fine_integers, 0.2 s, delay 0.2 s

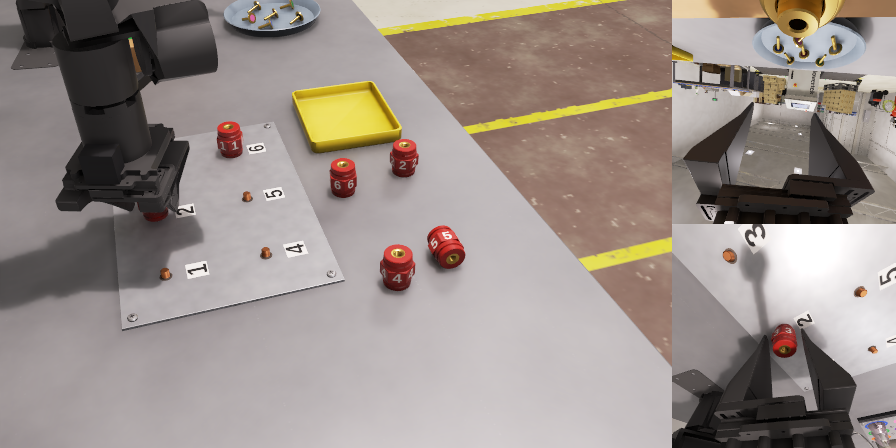R 267 -185 25, 0 0 -100, 98 -17 0, 43. L 358 296 106, 89 -6 -46, 10 99 7, 75. Camera 395 -759 435, 8 78 -63, 99 -12 -2
26688,-18492,2458,24034,20164,14,4313,35847,29603,10644,1477,20427,33,7500

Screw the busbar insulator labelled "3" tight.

26425,-18315,2493,21434,23013,41,4313,35848,29589,10644,1493,20425,25,7500
